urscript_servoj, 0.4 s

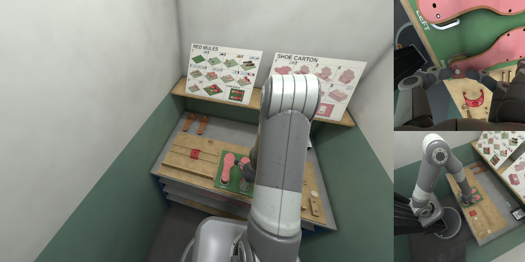R joints -6 36 -16 133 34 18 -21, 428 -60 870, 0 0 -100, 88 -48 0, 26, tips 0 -26 158, 30 124 157, 0 23 160, -30 124 157. Torso joints 841. Base. Camera 19 169 1710, 67 10 -73, 15 -99 0
servoj([-0.0973, 0.6247, -0.2784, 2.3280, 0.6001, 0.3058, -0.3676])
rq_move(211)
set_thumb([0.000, -0.026, 0.158])
set_index([0.030, 0.124, 0.157])
set_middle([0.000, 0.023, 0.160])
set_ring([-0.030, 0.124, 0.157])
set_torso([0.841])
set_base([0.000, 0.000, 0.0000])

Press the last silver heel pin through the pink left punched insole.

servoj([-0.1270, 0.5898, -0.3192, 2.3360, 0.5635, 0.3445, -0.3568])
rq_move(215)
set_thumb([0.000, -0.024, 0.158])
set_index([0.030, 0.125, 0.157])
set_middle([0.000, 0.021, 0.160])
set_base([0.000, 0.000, -0.0002])
